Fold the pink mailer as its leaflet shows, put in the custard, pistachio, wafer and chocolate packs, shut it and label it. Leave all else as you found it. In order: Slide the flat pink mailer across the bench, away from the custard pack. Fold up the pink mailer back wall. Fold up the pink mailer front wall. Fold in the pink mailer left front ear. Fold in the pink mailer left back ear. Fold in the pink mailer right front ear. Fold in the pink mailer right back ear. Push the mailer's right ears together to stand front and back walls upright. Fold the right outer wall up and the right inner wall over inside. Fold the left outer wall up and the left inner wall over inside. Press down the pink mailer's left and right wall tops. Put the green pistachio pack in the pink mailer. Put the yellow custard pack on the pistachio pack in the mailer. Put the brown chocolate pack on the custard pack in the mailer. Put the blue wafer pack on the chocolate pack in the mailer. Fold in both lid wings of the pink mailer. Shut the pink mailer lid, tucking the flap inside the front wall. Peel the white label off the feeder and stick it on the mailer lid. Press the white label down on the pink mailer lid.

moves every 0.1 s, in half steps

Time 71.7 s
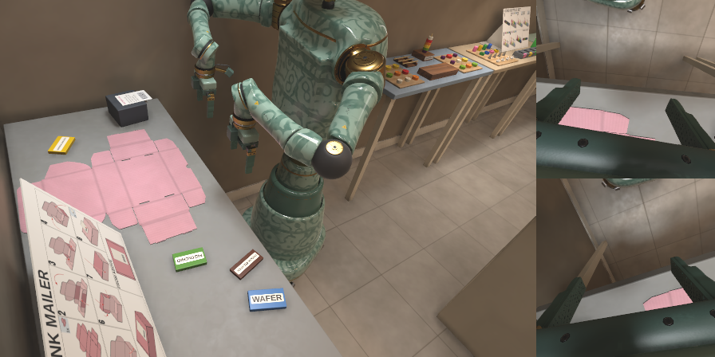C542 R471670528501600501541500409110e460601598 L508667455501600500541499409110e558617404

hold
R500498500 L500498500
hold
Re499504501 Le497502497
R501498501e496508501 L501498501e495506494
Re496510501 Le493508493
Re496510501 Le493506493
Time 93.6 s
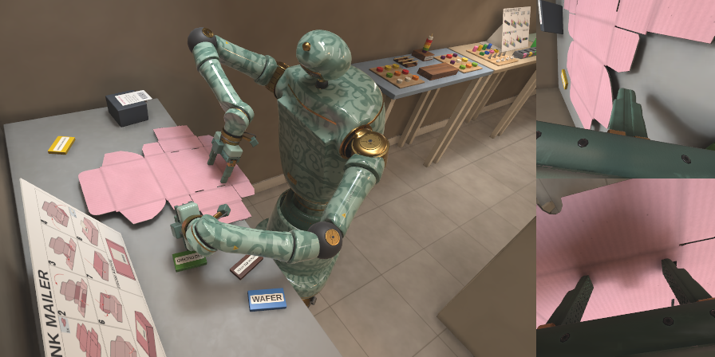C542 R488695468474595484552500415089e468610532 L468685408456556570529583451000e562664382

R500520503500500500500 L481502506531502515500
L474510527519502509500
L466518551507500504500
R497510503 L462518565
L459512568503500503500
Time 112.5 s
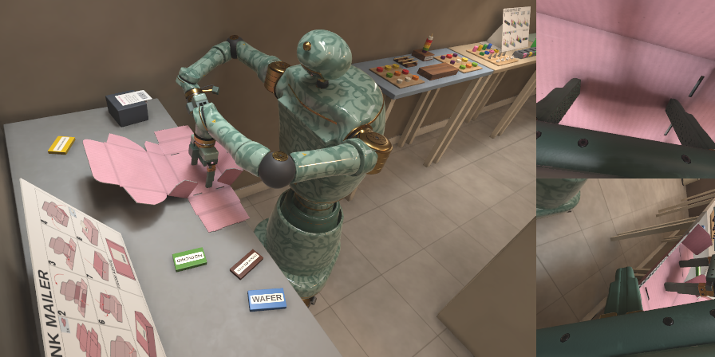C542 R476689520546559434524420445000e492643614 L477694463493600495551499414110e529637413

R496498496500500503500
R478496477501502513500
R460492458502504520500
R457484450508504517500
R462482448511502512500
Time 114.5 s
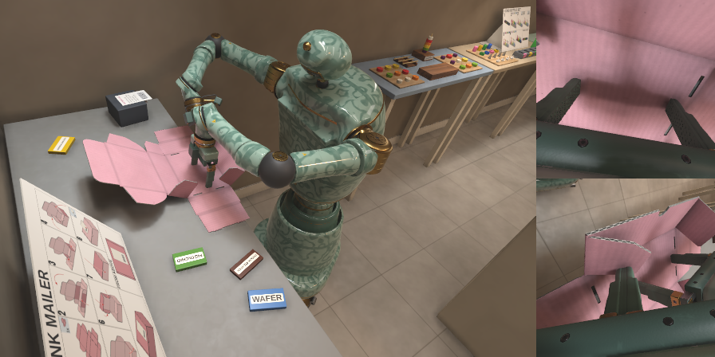C542 R474685494533574442536433435000e473637596 L477694463493600495551499414110e529637413

R427480557497500497500
R422486548e511498515
R412486535e497490497
R406486516
R401486502
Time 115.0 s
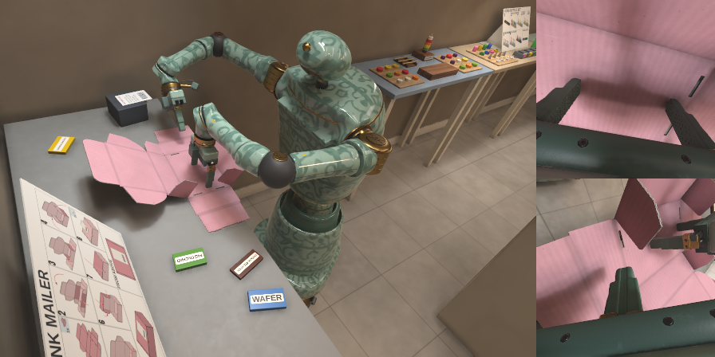C542 R452681505535573440535431436000e474636597 L477694463493600495551499414110e529637413

R399488485503500503500
R402490474504502504500
R404492464507502504500e458504414
R407496456508500506500e458516399
R420508452508500506500e465522398
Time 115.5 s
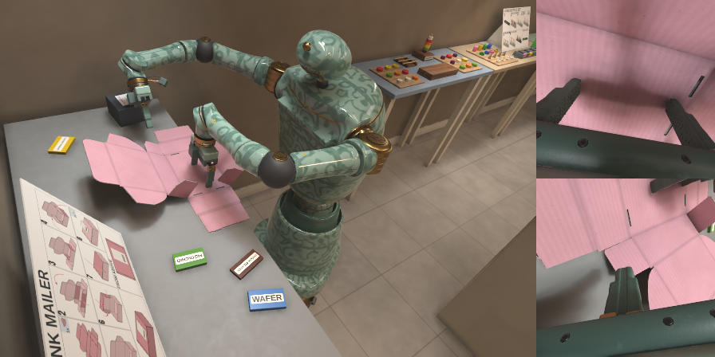C542 R425678498533576444537435434000e463636575 L477694463493600495551499414110e529637413

R438516451507502504500e475526406
R466534452e487534430
R495548453e494540459
R514552462e498542486
R523544478
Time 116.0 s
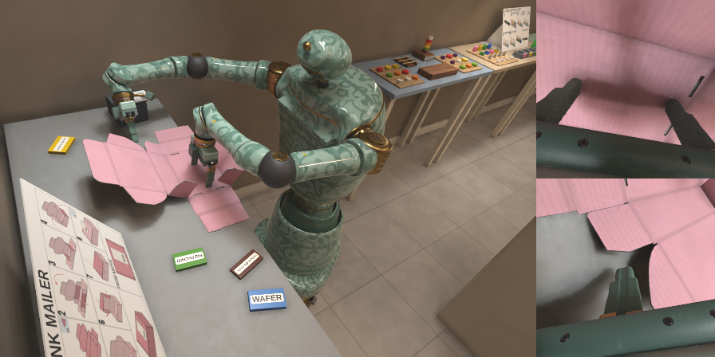C542 R419687487531578446538438432000e459645560 L477694463493600495551499414110e529637413

R543526514
R563506545497500500500
R573484544494500497500
R475502479501500499500 L500500500500500500500
hold
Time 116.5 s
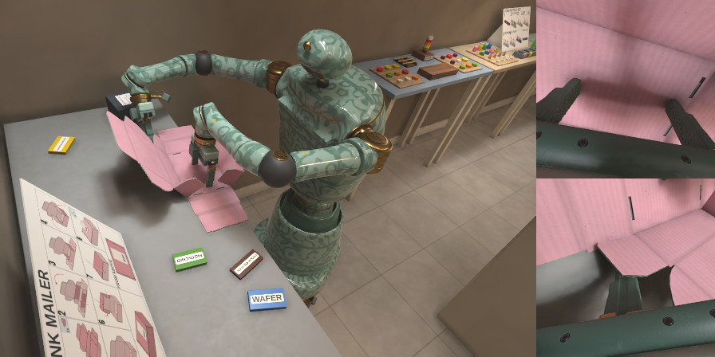C542 R426689490530578444537437432000e461648570 L477694464493600495550499414110e529637413

L496500496
hold
hold
hold
L500506500
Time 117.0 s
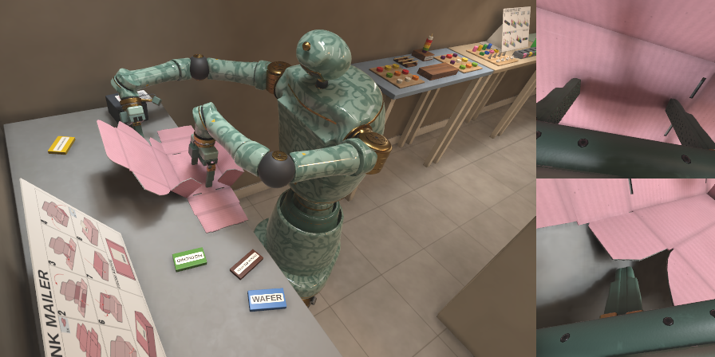C542 R423690488531578446537438431000e460648566 L477694463493600495550499414110e529637413

R507498504 L501508501
R529490528499504501500 L501510501
R553484549499506501500
R572480545497504500500
R580482521494502497500
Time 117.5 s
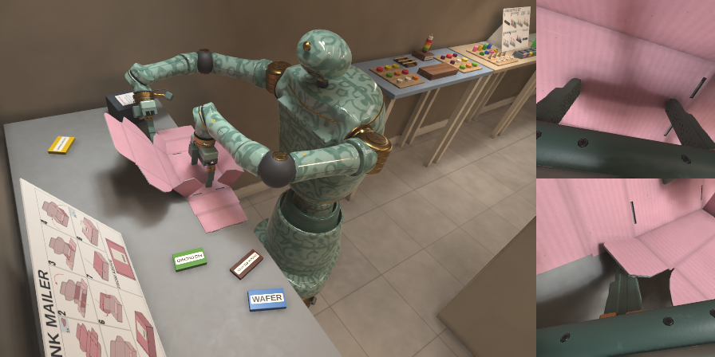C542 R433687495528578443536437431000e465647581 L477694463493600495550499414110e529637413

R579486497494500497500
R573490479494498497500e510492523
R552490462493498504500
R530490450491498511500
R515496443490498515500
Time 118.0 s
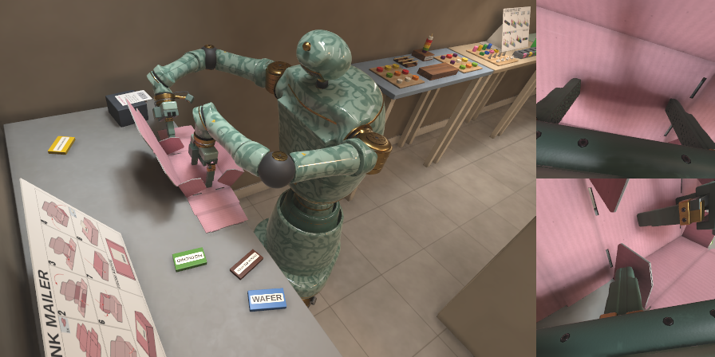C542 R449684488525575439538434435000e467646586 L477694463493600495550499414110e529637413

R504506442488500519500
R498514448488500519500
R490520457491500517500
R490522468492500512500
R492520480496500507500
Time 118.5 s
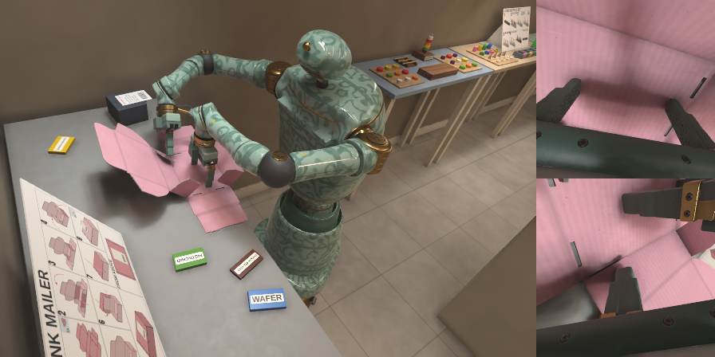C542 R448688476514572432549435441000e465649581 L477694463493600495550499414110e529637413

R495512488498500504500
R499502501500500500500
R507480534508502488500
R510462567514502476500
R496464578517500471500
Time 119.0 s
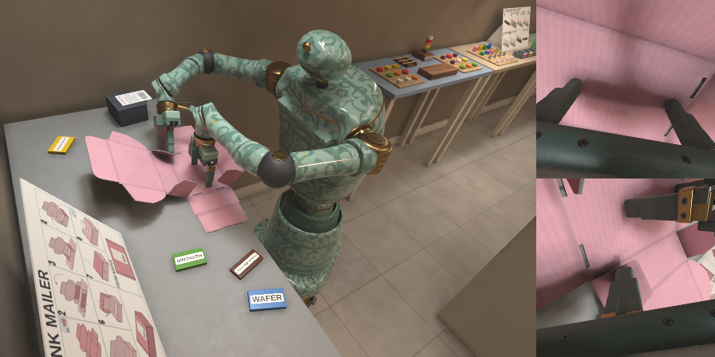C542 R449685481519574435544435438000e466648584 L477694463493600495550499414110e529637413

R480474570519496474510
R481474556517488492509
R493472542515478513516
R502468531515474525500
R509466522515474525508
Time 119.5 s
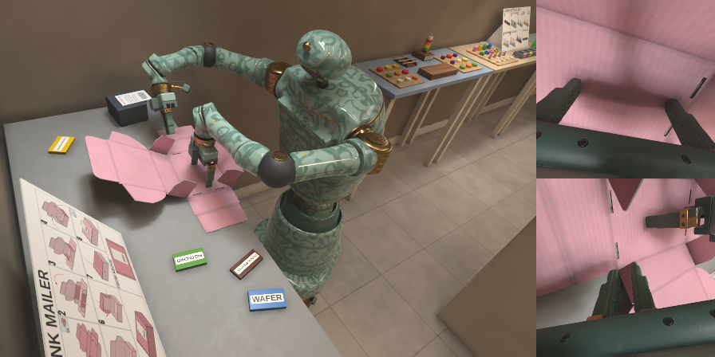C542 R447677495526582450551444435016e467642585 L477694463493600495550499414110e529637413

R512466519515474525500
R511468517515474525508
R509472516513474523500
R508478512512472522510
R507486504509468516500
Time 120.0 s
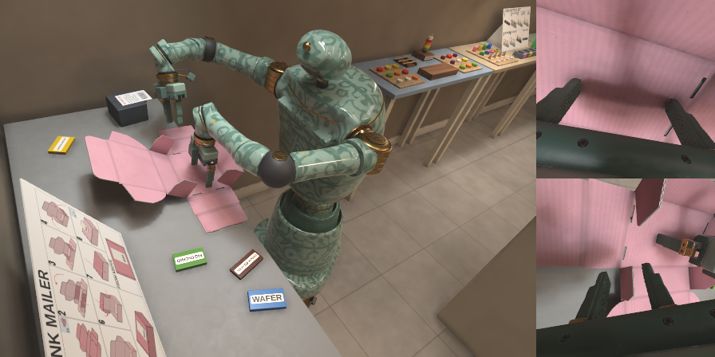C542 R449669500517593466577466446042e466636583 L477694463493600495550499414110e529637413

R509494497508466512510
R507498493508464509500
R506500492507464507509
R506500492507464510500
R507500493507464510510
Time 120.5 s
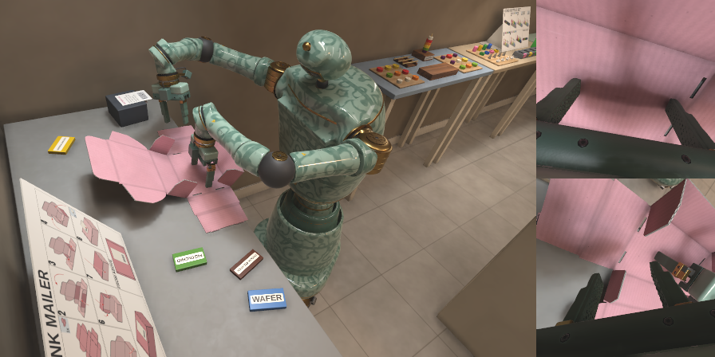C542 R451669498517596479594477473061e463634576 L477694463493600495550499414110e529637413

R507500493507466510500
R506502492508466509510
R506502492507464507500
R506500492505464509510
R506500492507466510500
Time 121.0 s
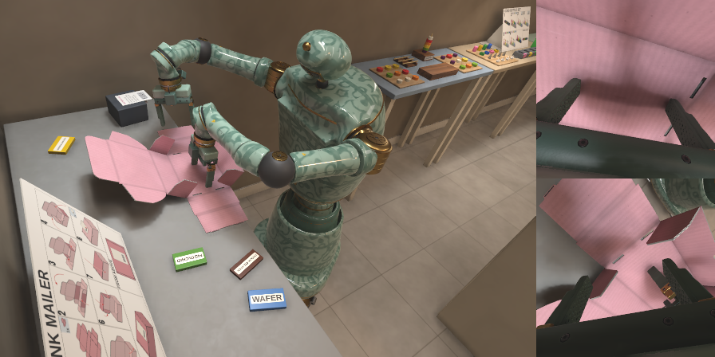C542 R453669496515598490599486505091e461633569 L477694463493600495550499414110e529637413

R506500492507464510509
R506502492507464510500
R506502492507464510510
R504500493508466509500
R507500493507468507500
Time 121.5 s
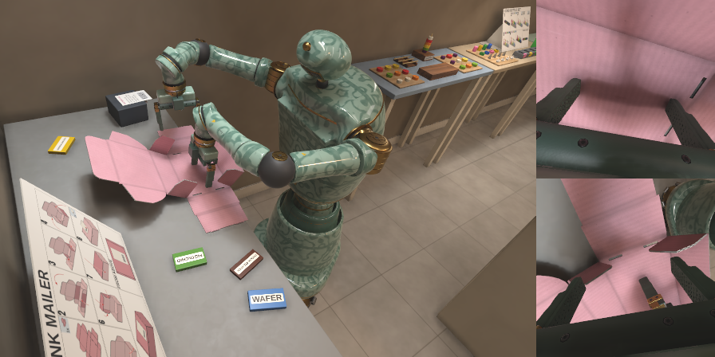C542 R455669494507600501593493537110e460632563 L477694463493600495550499414110e529637413

R504500496503480506500
hold
R500500500500498500500
hold
hold
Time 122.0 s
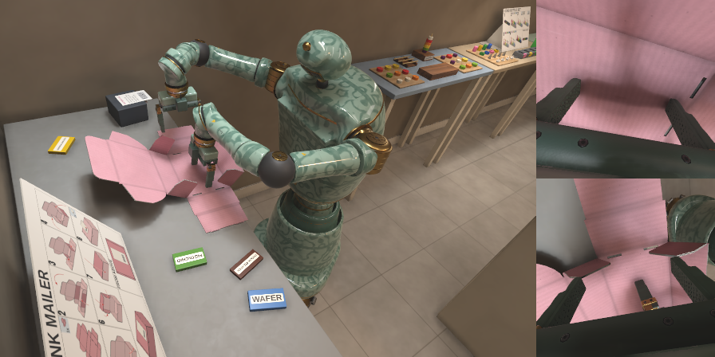C542 R455669493505600502589495546110e460632561 L477694463493600495550499414110e529637413

hold
hold
R499500501
R500500503
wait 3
R483514488503502494500
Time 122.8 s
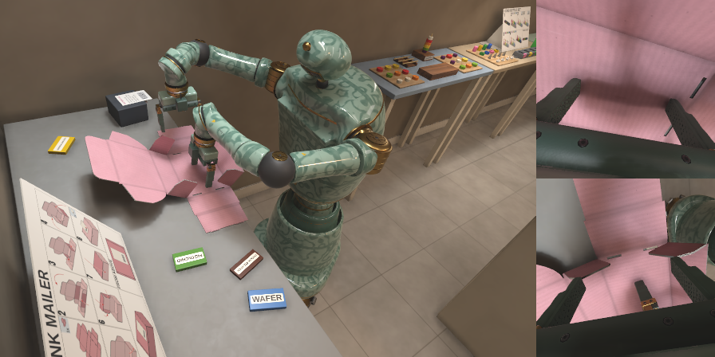C542 R455669493505600502589495546110e460632562 L477694463493600495550499414110e529637413

R471528478506502489500
R478528482506500489500
R493518496504500493500
R510508505500500500500
R521506511498500504500
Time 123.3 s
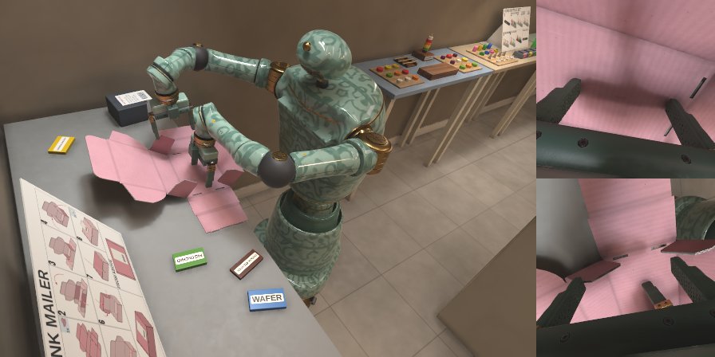C542 R452674491511599506589488545110e459634557 L477694463493600495550499414110e529637413

R526506514498500504500
R528504515
R528506515
R528506515502500496500
R526506514502500493500
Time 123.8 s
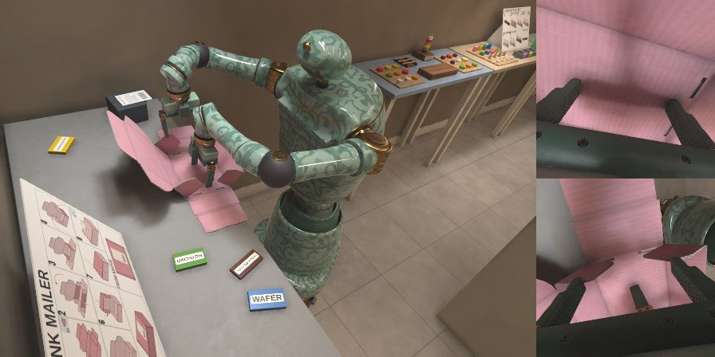C542 R459674494508600504589491545110e460634562 L477694463493600495550499414110e529637413

R524508514
R517512509498500504500
R506516503495500513500
R499516499
R494516497500500497471
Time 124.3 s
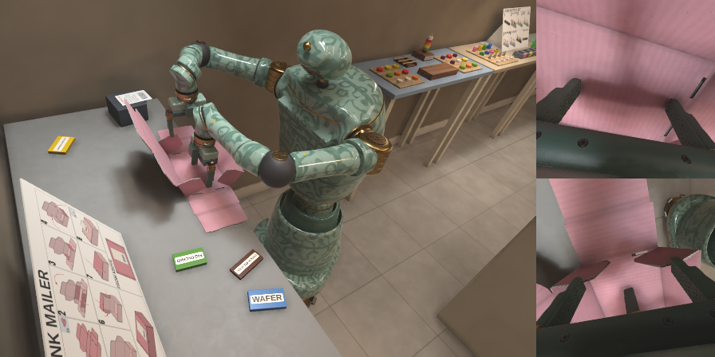C542 R462675496503600502589496545110e460635565 L477694463493600495550499414110e529637413

R492518497502500496500
R494520497501500499461
R494518497
R496516498499500501486
R496520498497500506500
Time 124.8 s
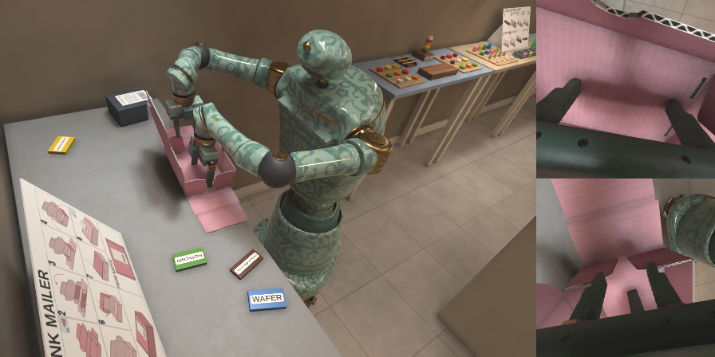C542 R460677495504600502589496545050e460636564 L477694463493600495550499414110e529637413

R496518498496500507488
R499520499498500504500
R500518500500500503492
R500520500
R500516500500500500494
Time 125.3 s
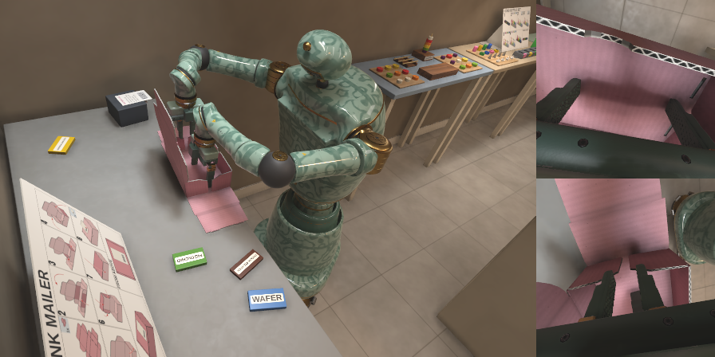C542 R459679495499600500589501545028e460638565 L477694463493600495550499414110e529637413

R500516500
R500512500500500500496
hold
L503502500500500500462
L509470497
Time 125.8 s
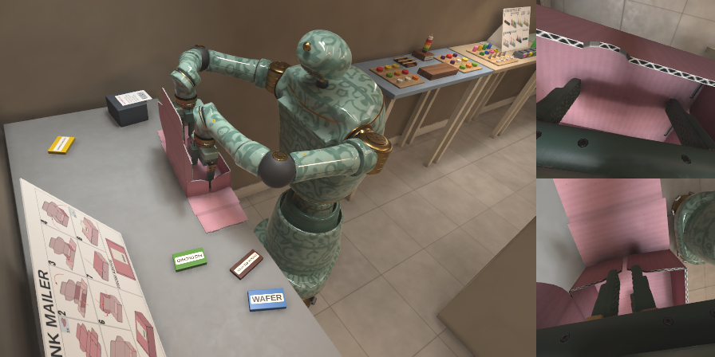C542 R460680495499600500589500545017e460639565 L477694463493600495550499414104e529637413

L516434493500500500460
R499508501500500500500 L520420487498500504470
L526430481496500507500
L533448474491504517500
L538460467485504525495
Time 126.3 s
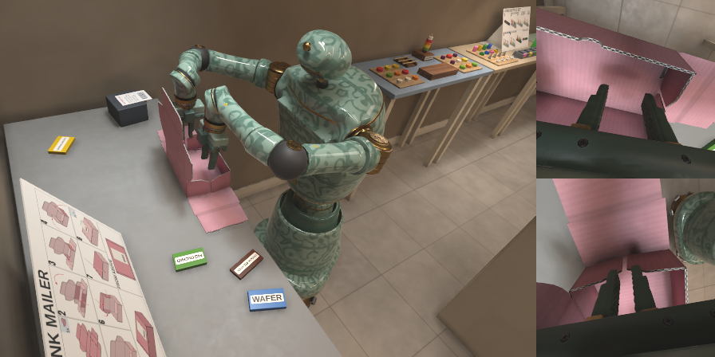C542 R460680495500600500589500545017e460639565 L483677459485599491549500413044e535624406

L541472465485504528500e540476455
L540480463483504529500e540486455
L530496461483504529500e535494462
L517510465485504528500
L498532469485502525500
